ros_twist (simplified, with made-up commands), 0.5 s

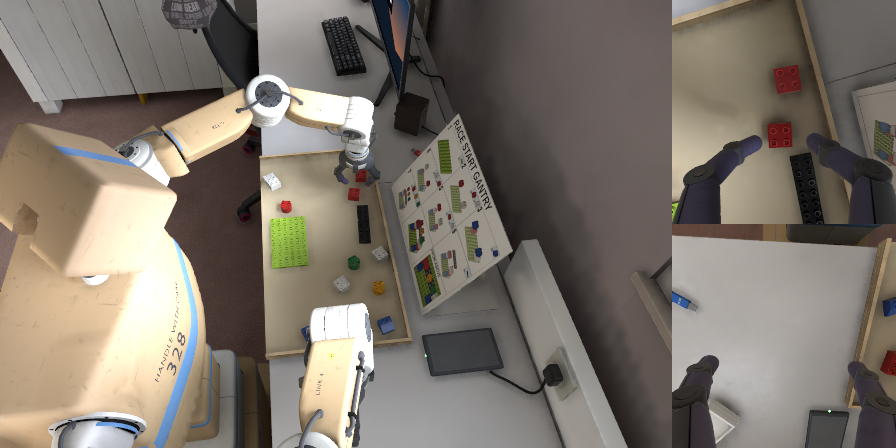R 390 -123 153, 0 0 -100, 0 100 0, 126, tips 0 -74 146, 0 74 147. L 499 490 72, 5 19 -98, 97 -25 0, 44, tips 0 31 146, 0 -30 146. Base. Camera 333 -420 1110, 7 59 -80, 99 -12 -1

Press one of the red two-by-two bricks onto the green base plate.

right_twist: {linear: {x: 0.000, y: 0.000, z: 0.000}, angular: {x: 0.00, y: 0.00, z: 0.00}}
right_gripper: {position: 0.126}
right_thumb: {thumb_x: 0.000, thumb_y: 0.000, thumb_z: 0.000}
right_index: {index_x: 0.000, index_y: 0.000, index_z: 0.000}
left_twist: {linear: {x: -0.010, y: -0.003, z: -0.072}, angular: {x: -0.13, y: 0.03, z: 0.04}}
left_gripper: {position: 0.027}
left_thumb: {thumb_x: 0.000, thumb_y: -0.024, thumb_z: 0.000}
left_index: {index_x: 0.000, index_y: 0.025, index_z: 0.000}
cmd_vel: {linear: {x: 0.000, y: 0.000}, angular: {z: 0.000}}
